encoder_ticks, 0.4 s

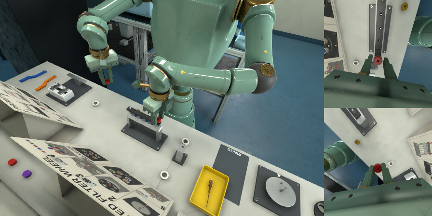R joints 57 38 -57 109 118 -136 -134, 418 -190 192, -1 0 -100, 90 -43 -1, 21. L joints 69 23 -79 92 106 -113 4, 453 86 152, 1 0 -100, -99 16 -1, 31. Torso joints 485. Base. Camera 809 280 642, -61 -31 -73, -50 87 5
2694,2484,1401,3291,3396,497,527,21,2838,2314,1154,3097,3256,763,2097,31,485,0,0,2048

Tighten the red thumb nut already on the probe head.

2695,2484,1401,3291,3396,496,527,0,2888,2320,1088,3097,3269,827,2653,31,485,0,0,2048
